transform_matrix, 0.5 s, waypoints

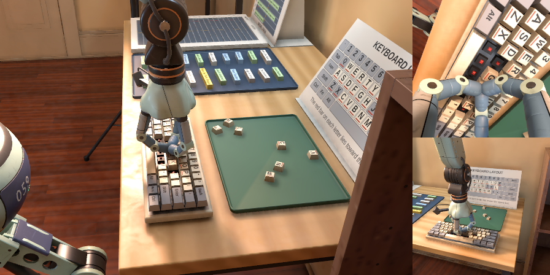R 323 0 32, 0 0 -100, 99 10 0, 0, tips 0 -7 132, 7 4 132, -6 4 132. Base. Camera 325 -637 480, 8 83 -55, 100 -9 1
matrix: -0.102 0.995 0.002 0.323 0.995 0.102 -0.001 0.000 -0.001 0.002 -1.000 0.032; gripper: 0.000; thumb: 0.000 -0.007 0.132; index: 0.007 0.004 0.132; middle: -0.006 0.004 0.132
base: 0.000 0.000 0.000

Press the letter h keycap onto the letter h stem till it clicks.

matrix: -0.101 0.995 0.001 0.323 0.995 0.101 -0.004 0.000 -0.004 0.001 -1.000 0.037; thumb: 0.000 0.001 0.128; index: -0.003 -0.002 0.125; middle: 0.005 -0.003 0.125
